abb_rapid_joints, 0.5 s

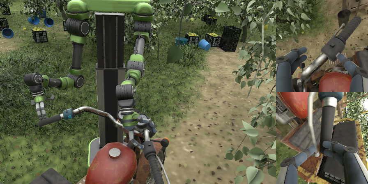R joints 38 6 113 -160 111 139, 538 -408 1110, 81 26 -52, 53 2 85, 18, tips 0 -24 143, 12 10 140, -12 11 140. L joints -17 56 45 -13 -67 128, 826 115 1181, 27 64 -72, 60 -70 -40, 82, tips 0 51 145, 12 -48 147, -12 -48 147. Torso joints 778. Camera 1512 -85 1818, -85 18 -49, 17 98 6
T_ROB_R: MoveAbsJ [37.7,6.4,112.8,-159.8,111.4,138.5], vmax, fine, tool0;
T_ROB_R: g_MoveTo 17.5;
T_ROB_R: Set_thumb [0.0,-24.0,142.8];
T_ROB_R: Set_index [11.5,10.0,140.4];
T_ROB_R: Set_middle [-11.5,11.3,139.7];
T_ROB_L: MoveAbsJ [-17.0,55.8,45.2,-13.2,-67.3,128.1], vmax, fine, tool0;
T_ROB_L: g_MoveTo 81.9;
T_ROB_L: Set_thumb [0.0,51.1,145.4];
T_ROB_L: Set_index [11.5,-47.9,146.5];
T_ROB_L: Set_middle [-11.5,-47.9,146.6];
Set_torso [778.5];

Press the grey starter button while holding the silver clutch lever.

T_ROB_R: MoveAbsJ [37.2,7.1,111.7,-159.5,110.6,138.9], vmax, fine, tool0;
T_ROB_R: g_MoveTo 2.6;
T_ROB_R: Set_thumb [0.0,-6.2,136.6];
T_ROB_R: Set_index [11.5,11.4,141.2];
T_ROB_R: Set_middle [-11.5,8.8,141.1];
T_ROB_L: MoveAbsJ [-20.5,60.0,41.4,-15.7,-69.2,131.7], vmax, fine, tool0;
T_ROB_L: g_MoveTo 77.0;
T_ROB_L: Set_thumb [0.0,46.7,146.4];
T_ROB_L: Set_index [11.5,-48.4,146.5];
T_ROB_L: Set_middle [-11.5,-48.3,146.0];
